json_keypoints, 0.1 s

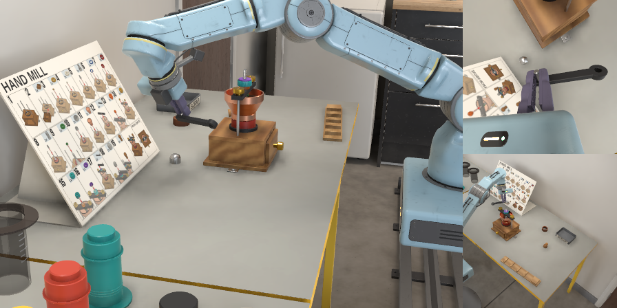R 664 135 906, -23 -49 -84, -93 36 5, 6. Base. Camera 230 1432 1312, 23 -91 -35, -97 -25 2
{"arm": {"points": [691.6, 193.4, 1006.6, 675.9, 130.2, 904.9, 651.3, 139.9, 906.2]}, "base": [0.0, 0.0, 0.000]}

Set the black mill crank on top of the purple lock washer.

{"arm": {"points": [676.5, 198.2, 1024.6, 663.9, 114.5, 939.0, 644.4, 119.1, 939.7]}, "base": [0.0, 0.1, 0.000]}
